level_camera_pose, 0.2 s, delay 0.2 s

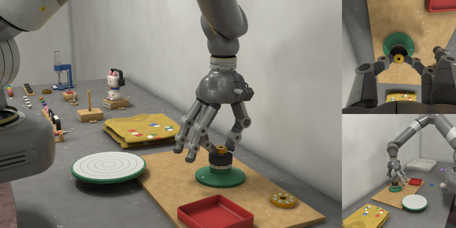R 113 355 973, 0 100 0, -90 -1 -43, 26, tips 0 -26 176, 30 96 176, 0 23 178, -30 95 176. Camera 453, 0 28 96, 100 1 0
R528589493500600500410499457026t500500500i500500500m500500500r500500500

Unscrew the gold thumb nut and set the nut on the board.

R528589493499600500400499504035t500496500m500504500
